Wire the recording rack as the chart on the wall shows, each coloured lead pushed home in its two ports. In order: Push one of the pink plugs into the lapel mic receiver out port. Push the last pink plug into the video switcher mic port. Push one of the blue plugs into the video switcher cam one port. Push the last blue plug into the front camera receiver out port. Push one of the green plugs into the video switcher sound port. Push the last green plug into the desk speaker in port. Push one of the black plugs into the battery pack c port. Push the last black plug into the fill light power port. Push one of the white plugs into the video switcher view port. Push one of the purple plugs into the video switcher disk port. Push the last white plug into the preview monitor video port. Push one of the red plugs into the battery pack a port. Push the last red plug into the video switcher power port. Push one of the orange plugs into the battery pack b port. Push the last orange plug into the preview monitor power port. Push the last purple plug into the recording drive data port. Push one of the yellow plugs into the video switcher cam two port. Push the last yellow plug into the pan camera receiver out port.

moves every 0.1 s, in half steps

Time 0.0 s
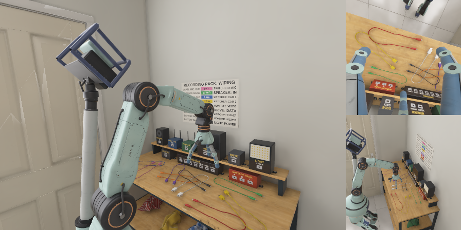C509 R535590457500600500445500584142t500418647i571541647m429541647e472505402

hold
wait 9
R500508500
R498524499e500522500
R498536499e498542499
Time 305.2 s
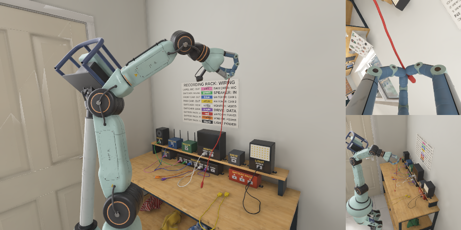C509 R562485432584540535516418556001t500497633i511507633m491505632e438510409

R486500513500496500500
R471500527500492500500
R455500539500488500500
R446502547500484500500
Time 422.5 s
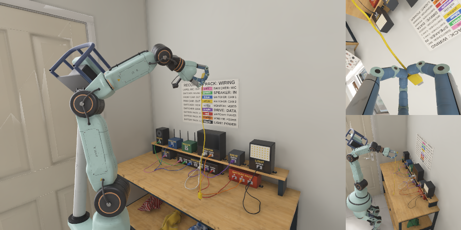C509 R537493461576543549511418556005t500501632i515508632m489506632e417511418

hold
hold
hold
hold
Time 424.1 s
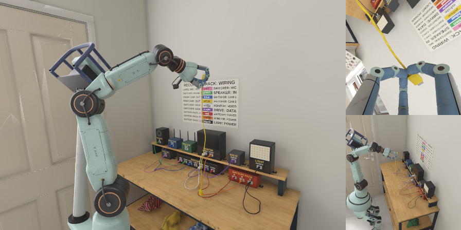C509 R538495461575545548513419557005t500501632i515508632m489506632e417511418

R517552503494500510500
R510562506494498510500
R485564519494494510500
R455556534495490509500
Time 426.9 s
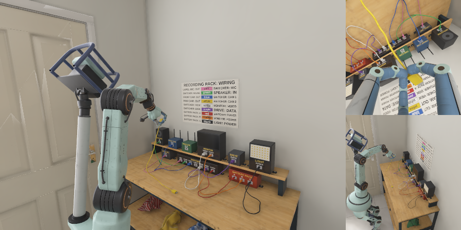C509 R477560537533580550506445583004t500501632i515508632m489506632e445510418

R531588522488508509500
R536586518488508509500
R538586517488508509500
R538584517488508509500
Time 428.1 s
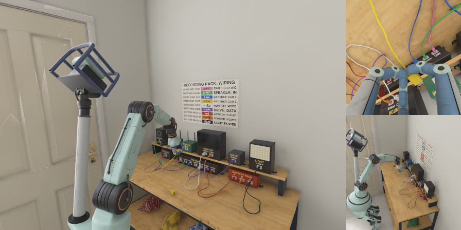C509 R503618548519596522532473591004t500501632i515508632m489506632e460526457

R545584510495508509500
R547582511493508508500
R549580514493508508500
R550578517495506509500
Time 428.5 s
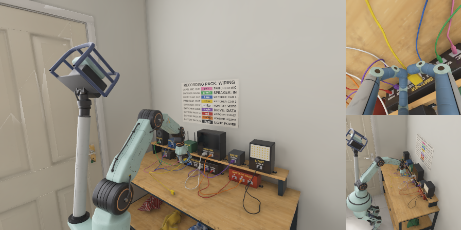C509 R514637550514598516539480590004t500501632i515508632m489506632e468537468

R551572520497504505500
R550562521
R541548521
R531534518
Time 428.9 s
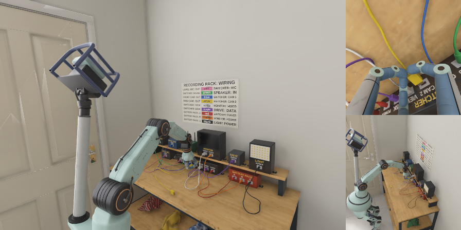C509 R524649555512598514541482590004t500501632i515508632m489506632e476551476

R516516512
R505506503
hold
hold
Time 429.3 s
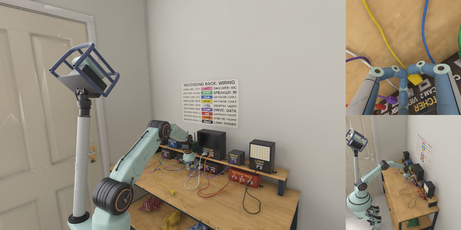C509 R526651555513598515540481590004t500501632i515508632m489506632e478554478

hold
hold
R507502508500502500500
R512506516
R513508517498502499500
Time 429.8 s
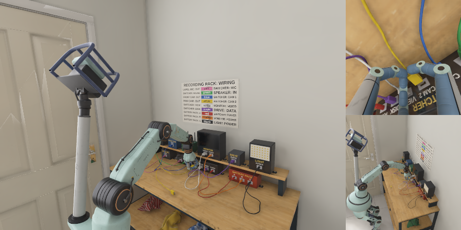C509 R527651557513598515541481589004t500501632i515508632m489506632e478556479

R511506513498502499500
R505504507500502500500
hold
hold
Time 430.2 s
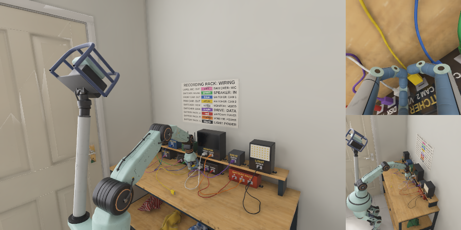C509 R528652559513598514542482589004t500501632i515508632m489506632e479559481

R502502501
R506502501
R508504502
R508504502
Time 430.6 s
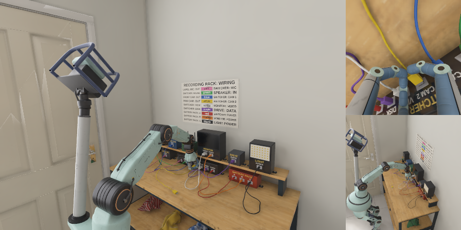C509 R529653559513598514542482589004t500501632i515508632m489506632e479560481

R507504504
R507504504t500503498i495498497m504497497
R507502504500500500500t500504497i494498496m505497496
Ri493498496m506497496
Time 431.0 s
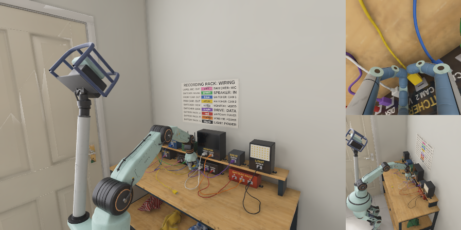C509 R530653560514598514542482589004t500501632i515507632m489506632e480561481

R505496503507500495500t500505496i492497495m506496495
R503490502513500489500t500506496m507496495
R503486499514500487500i491497494m508496494
R503486502514500487500t500507495i490497494m509495494
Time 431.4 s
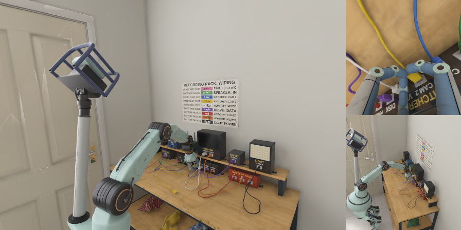C509 R530652560520596520541473587004t500501632i516506632m489506632e478556479

R504488505514500487500i489497493m509495493
R503490506513500489500t500507494i487498493m510494493
Rt500508494i486498492m511494492
hold
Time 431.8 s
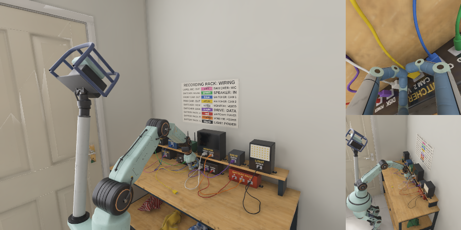C509 R531650560527592528538464585003t500501632i517504632m490505631e476551477

Rt500509492i485497491m511494491
hold
Rt500510492i483497490m512493490
R503496506t500508494i486498493m510495493
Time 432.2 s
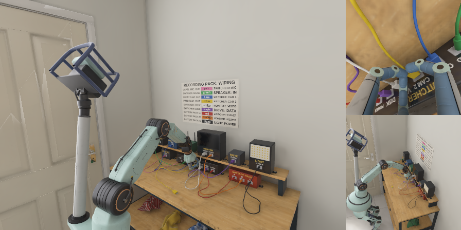C509 R531650560527592528538464585003t500501632i517504632m490505631e476551477

R506496510t500505496i490500495m507497496
R508498514t500503498i493502498m503499498
R512498516503500499500
R512498516
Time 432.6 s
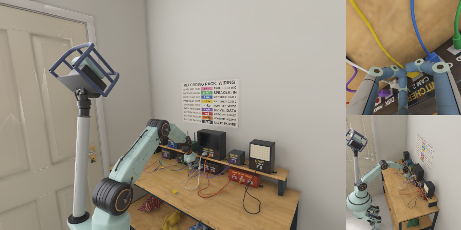C509 R532650561526592528538464585004t500499633i517503633m490505631e477552477

R512498516t500506496i492502496m505499497
R508500514i491501496m505498497
Rt500507495i490501495m506498496
hold
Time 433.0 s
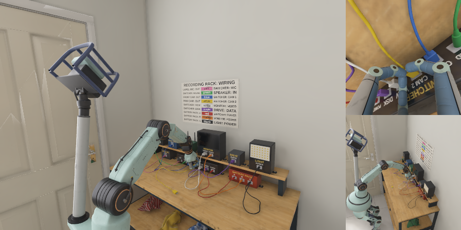C509 R532650562526592528538463585004t500498633i517503633m490504631e477553478

Rt500508494i489500494m507498495
hold
R509498512t500509494i487499493m509497494
R510498515
Rt500510493i486499492m510496493
R512500516
Rt500512492i484498491m511496492
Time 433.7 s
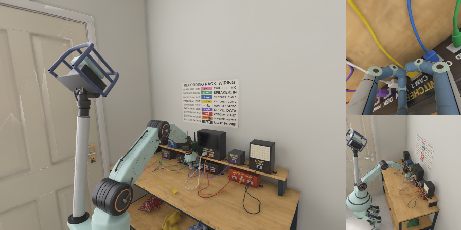C509 R532650562526592528539463585004t500498633i517502632m490503631e477553478

hold
Rt500513491i483498490m512496491
Ri483498489m513495491
Ri483496488m513495490
R505498507t500505494i488499492m507498494
R497498501t500489499i497504497m497505499
R497500498t500483499i504508500m489509501
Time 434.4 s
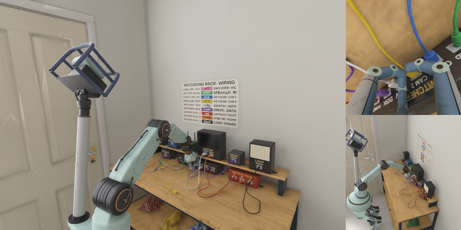C509 R532650562527592528538463584005t500497631i517503632m490503630e477552477

Rt500477502i506509501m488510503
R498498496i507508502m490508503
R496496495t500493501i505508501m495503501
R496492495i502507501m499501500
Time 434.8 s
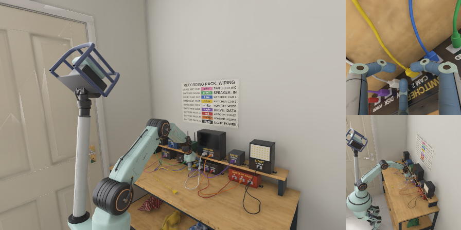C509 R531649561527592529538463585035t500475633i523512633m478513633e476551477

R493486496i499503500
R489478496i498499500
R483470497
R482464499i499498500
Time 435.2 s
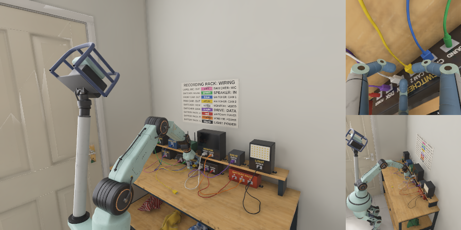C509 R529645561527592529538463584035t500475633i522514633m478513633e475547475

R482464499
R489478499
R496494500
hold
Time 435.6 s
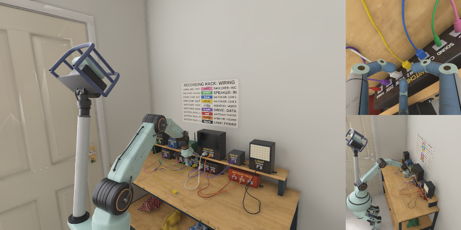C509 R526640560527592529538463584034t500475633i522513633m478513633e473544473

hold
Rt500505500i496497500m504497500
hold
Ri496497500m504497500
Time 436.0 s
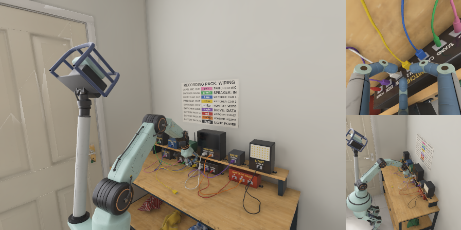C509 R526640560527592529538463585026t500479633i519511633m481511633e473544473

Rt500503500i496497500m504497500
Rt500503500i496498500m504498500
Rt500504500i495498500m505498500
Rt500504500i495498500m505498500
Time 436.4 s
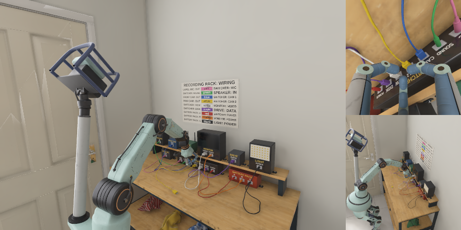C509 R526640560527592529538463585017t500483633i514508633m486508633e473545473

Rt500504500i495497500m505497500
Rt500504500i496497500m504497500
Rt500505500i496497500m504497500
Rt500505500i495497500m505497500
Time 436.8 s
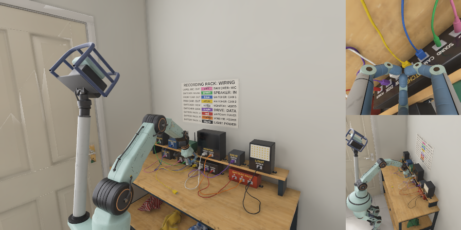C509 R526640560527592529538463585005t500488633i509505633m491505633e473545473

Rt500505500i495497500m505497500
Rt500505500i495497500m505497500
Rt500503499i498499499m502499499
Rt500504497i495498496m505498496
Rt500504497i495497496m505497496
R498500499
R492498491
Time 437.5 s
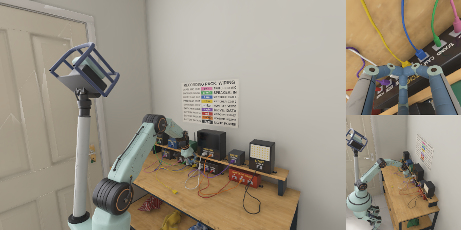C509 R526640560527592529538463585000t500492633i507504634m493504634e473544473

R483496481
R474492469
R460490457
R446480442
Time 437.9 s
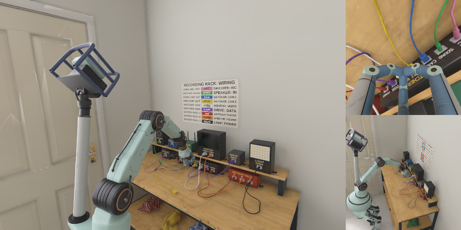C509 R520638554527592529538462584000t500492633i507504634m493504634e469538468

R434468426
R432456422
R437450429
R451456445
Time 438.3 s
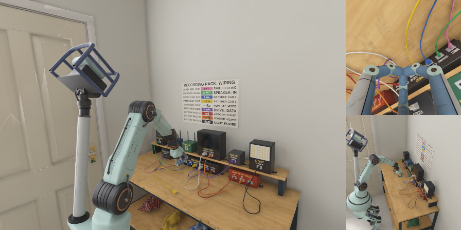C509 R506630538527592529538462584000t500492633i507504634m493504634e460523454

R463464460
R481480480
hold
hold
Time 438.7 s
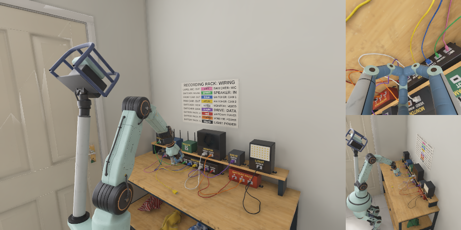C509 R501625533527592529538462584000t500492633i507504634m493504634e457519447

hold
R493500464496514502500t500503498
R487502430494530503500t500498499i500500498m500500498
R484502422490552506500t500490500i508505499m492505499
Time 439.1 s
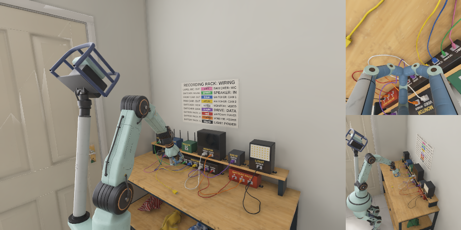C509 R500625525528593524548465581000t500492633i507504634m493503634e455517444

R485502429485570510500t500484500i514509499m486509499
R489502439486578513500t500486500i514508500m486508500
R490504444487580515500
R492508445488582516500
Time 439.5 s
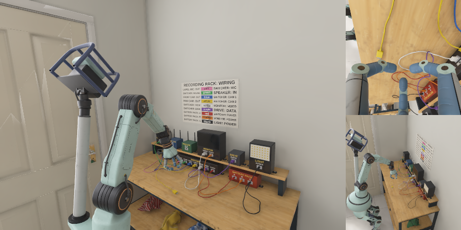C509 R497626510526597499587477545031t500476633i520512633m480511633e454517443

R492516445492582518500
R493528448496580519500
R494540450496578519500
R493554455500570516500
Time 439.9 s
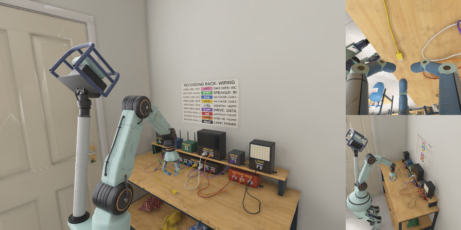C509 R495632498507599485599491486034t500475633i522512633m478512633e458519445

R495562460502556513500
R496560475501532507500
R499548490
R498528496
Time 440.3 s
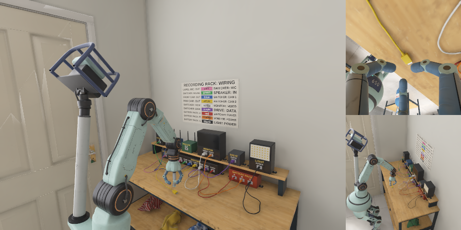C509 R493644492496599485592497460034t500475633i522512633m478512633e463522448

hold
hold
hold
R502500501
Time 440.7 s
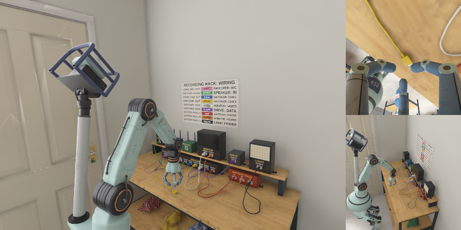C509 R493645492497599485592497460034t500475633i522512633m478512633e463522449

hold
R503500499
hold
R502500501
